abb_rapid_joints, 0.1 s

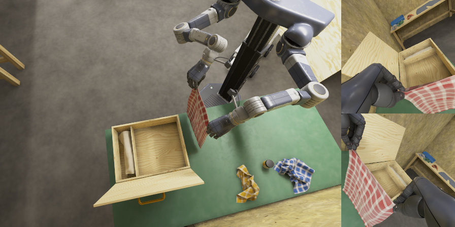R joints 10 81 -61 90 38 -99 66, 557 10 1221, 12 10 -99, 99 -6 12, 0, tips 12 42 126, 18 50 125, 3 49 125, -13 47 122, -28 49 109. L joints 42 97 -81 65 94 -57 7, 674 216 1217, 8 -13 -99, -95 30 -11, 0, tips 15 -40 125, 22 -51 126, 4 -47 125, -12 -47 121, -28 -49 110. Torso joints 698. Base. Camera 999 285 2060, -27 -28 -92, -73 69 0
T_ROB_R: MoveAbsJ [9.7,81.5,-60.7,90.2,38.1,-99.0,66.1], vmax, fine, tool0;
T_ROB_R: g_MoveTo 0.0;
T_ROB_R: Set_thumb [11.8,41.6,125.6];
T_ROB_R: Set_index [17.6,50.0,125.1];
T_ROB_R: Set_middle [3.3,48.7,125.3];
T_ROB_R: Set_ring [-12.6,46.6,122.0];
T_ROB_R: Set_little [-27.7,49.0,109.4];
T_ROB_L: MoveAbsJ [42.3,97.1,-80.8,64.5,93.7,-57.3,6.6], vmax, fine, tool0;
T_ROB_L: g_MoveTo 0.0;
T_ROB_L: Set_thumb [14.9,-40.5,124.6];
T_ROB_L: Set_index [21.7,-51.2,125.9];
T_ROB_L: Set_middle [4.1,-46.7,124.9];
T_ROB_L: Set_ring [-12.5,-46.7,121.4];
T_ROB_L: Set_little [-28.0,-49.1,109.6];
Set_torso [697.6];
Set_base [0.0,0.0,0.0];

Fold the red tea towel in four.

T_ROB_R: MoveAbsJ [9.2,80.0,-62.4,94.4,36.4,-100.7,69.2], vmax, fine, tool0;
T_ROB_R: Set_thumb [17.9,69.7,114.5];
T_ROB_R: Set_index [19.7,35.9,119.8];
T_ROB_R: Set_middle [4.5,41.9,122.1];
T_ROB_R: Set_ring [-12.6,46.5,122.0];
T_ROB_L: MoveAbsJ [47.6,95.6,-82.0,71.1,93.0,-54.3,7.7], vmax, fine, tool0;
T_ROB_L: Set_thumb [17.9,-63.4,114.5];
T_ROB_L: Set_index [19.6,-36.7,119.7];
T_ROB_L: Set_middle [4.7,-41.1,121.7];
T_ROB_L: Set_ring [-12.4,-47.2,121.1];
Set_base [0.1,0.0,0.0];
